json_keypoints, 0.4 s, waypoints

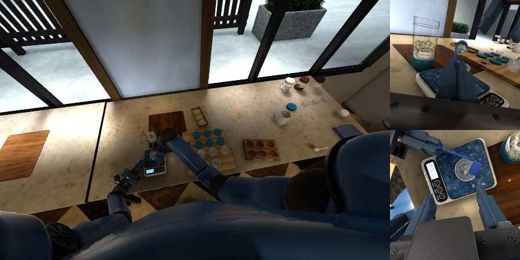R 460 139 159, 7 41 -91, 98 -17 0, 66. L 449 251 90, 75 -66 9, -66 -75 2, 6. Base. Head -10 57. Camera 99 -12 922, 53 -10 -84, -18 -98 0
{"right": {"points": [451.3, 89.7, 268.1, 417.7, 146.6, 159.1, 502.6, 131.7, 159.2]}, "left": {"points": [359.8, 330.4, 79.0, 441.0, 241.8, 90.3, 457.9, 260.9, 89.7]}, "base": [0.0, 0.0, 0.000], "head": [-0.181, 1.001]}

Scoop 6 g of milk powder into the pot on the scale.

{"right": {"points": [451.2, 89.4, 268.2, 417.6, 146.4, 159.2, 502.4, 131.5, 159.3]}, "left": {"points": [356.7, 332.4, 78.8, 439.6, 245.7, 89.7, 452.8, 260.6, 89.2]}, "head": [-0.181, 1.000]}
